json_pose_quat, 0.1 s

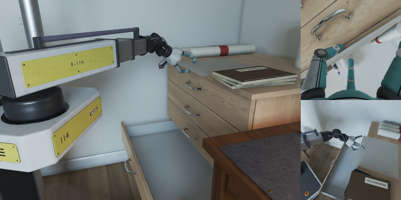R 410 706 853, 65 55 -52, 12 60 79, 101, tips 0 -30 149, 97 56 127, -28 16 148. Camera 462 -471 1100, -20 91 -35, 98 21 -2
{"arm": {"position": [0.410, 0.706, 0.853], "rotation": [0.289, 0.205, 0.848, 0.394], "gripper": 0.101, "thumb": [0.000, -0.030, 0.149], "index": [0.097, 0.056, 0.127], "middle": [-0.028, 0.016, 0.148]}}

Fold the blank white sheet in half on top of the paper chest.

{"arm": {"rotation": [0.290, 0.204, 0.847, 0.395], "gripper": 0.097, "thumb": [0.000, -0.027, 0.151], "middle": [-0.026, 0.015, 0.149]}}
